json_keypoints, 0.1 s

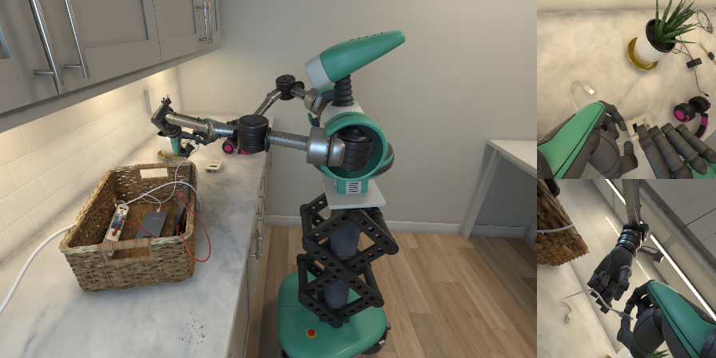R 587 -125 1059, 80 -4 -60, 55 45 70, 0, tips 18 36 106, 20 53 108, 6 45 63, -10 43 56, -22 42 51. L 573 -92 1048, -71 -51 -48, -66 23 72, 10, tips 18 -29 107, 18 -65 108, 6 -43 74, -10 -40 66, -21 -39 60. Base. Camera 236 1007 1494, 4 -88 -47, -100 -5 1
{"right": {"points": [491.5, -119.4, 1130.7, 581.8, -129.1, 1051.7, 592.9, -120.2, 1065.7], "thumb": [18.2, 35.6, 105.7], "index": [19.7, 52.5, 108.0], "middle": [6.2, 44.8, 62.9], "ring": [-10.2, 42.6, 56.1], "little": [-21.8, 41.5, 50.8]}, "left": {"points": [657.9, -29.9, 1105.6, 563.1, -88.2, 1058.1, 582.6, -94.9, 1036.9], "thumb": [17.6, -29.5, 106.6], "index": [18.0, -64.7, 107.6], "middle": [6.3, -43.5, 74.4], "ring": [-9.9, -40.0, 66.5], "little": [-21.2, -38.9, 60.1]}, "base": [0.0, 0.0, 0.000]}

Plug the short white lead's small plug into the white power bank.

{"right": {"points": [486.9, -110.4, 1130.4, 577.2, -120.0, 1051.3, 588.3, -111.1, 1065.4], "thumb": [18.8, 40.8, 103.6], "index": [20.7, 47.2, 104.3], "middle": [6.2, 44.8, 62.8], "ring": [-10.6, 42.1, 55.9], "little": [-21.4, 41.5, 50.7]}, "left": {"points": [650.2, -26.0, 1104.4, 555.0, -84.3, 1058.0, 574.3, -91.0, 1036.4], "thumb": [17.6, -29.4, 106.6], "index": [18.0, -64.8, 107.7], "middle": [5.4, -43.5, 74.1], "ring": [-9.9, -39.9, 66.5], "little": [-20.9, -39.0, 60.2]}, "base": [0.0, -0.1, 0.000]}
